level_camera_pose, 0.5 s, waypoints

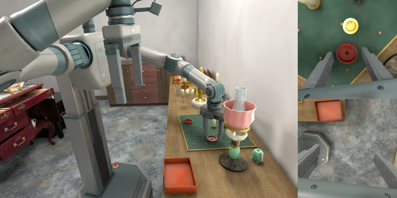R -64 153 466, 0 100 0, -26 0 -96, 128. L 288 559 795, 0 100 0, 70 0 -71, 68. Base. Camera 594, -3 37 93, 100 9 0
R484538367500600500474500404128 L572640449500600500570500429068 B500500500

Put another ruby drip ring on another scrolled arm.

L572643449500600500570500429068
